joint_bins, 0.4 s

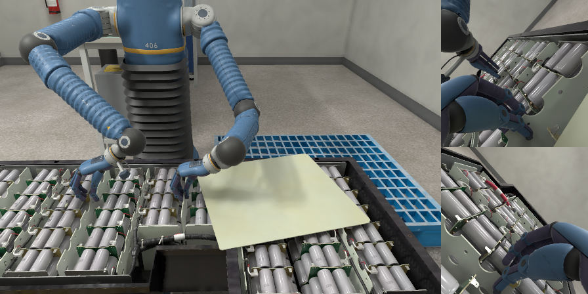R joints 99 9 -119 69 70 -104 144, 865 -104 629, 3 -25 -97, 12 -96 25, 23, tips 15 23 144, 23 61 142, 6 61 142, -10 63 137. L joints 55 23 -27 68 87 -91 -75, 849 194 621, -3 -26 -97, 11 96 -26, 0, tips 16 -34 144, 24 -47 142, 5 -46 142, -10 -45 138. Torso joints 220. Camera 1668 283 1254, -87 3 -49, 3 100 1

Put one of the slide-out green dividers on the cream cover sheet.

128 128 128 128 128 128 128 50 128 128 128 128 128 128 128 128 128 128 128 128 141 131 133 144 133 115 153 0 128 128 128 128 128 128 128 128 128 128 128 128 128
